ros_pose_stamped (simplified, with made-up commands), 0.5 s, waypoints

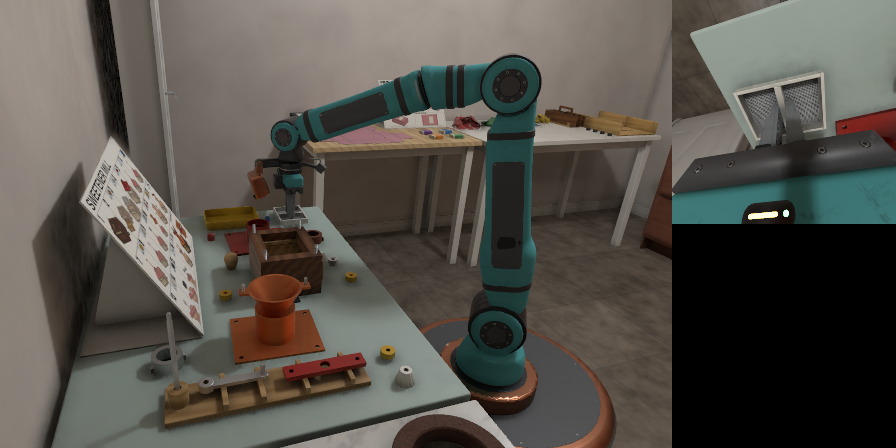R 446 -458 17, 0 0 -100, 20 98 0, 7. Base. Camera 957 650 506, -47 -79 -39, -87 50 4
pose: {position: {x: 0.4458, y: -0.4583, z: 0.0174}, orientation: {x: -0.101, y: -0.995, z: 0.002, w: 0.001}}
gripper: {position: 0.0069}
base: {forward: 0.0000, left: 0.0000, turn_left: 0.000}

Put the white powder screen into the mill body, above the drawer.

pose: {position: {x: 0.5234, y: -0.3056, z: 0.1215}, orientation: {x: -0.101, y: -0.995, z: 0.003, w: 0.000}}
gripper: {position: 0.0002}
